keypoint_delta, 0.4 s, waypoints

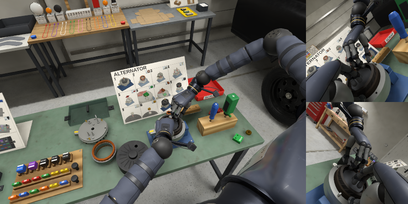R 93 673 554, -29 93 -24, -73 -38 -57, 26, tips 15 26 124, 24 67 125, 6 67 125, -10 40 66, -22 39 60. L 44 673 468, 5 93 37, -12 37 -92, 26, tips 14 -26 124, 24 -67 125, 6 -67 125, -10 -40 66, -21 -39 60. Base. Camera 804, -3 71 70, 100 4 0

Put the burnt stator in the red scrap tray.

R500508499502501503496498498t500500500i499500500m500501499r500500500l500500500 L500508500499502496500499505t501500500i500500500m500500500r500500500l500500500 B500500500
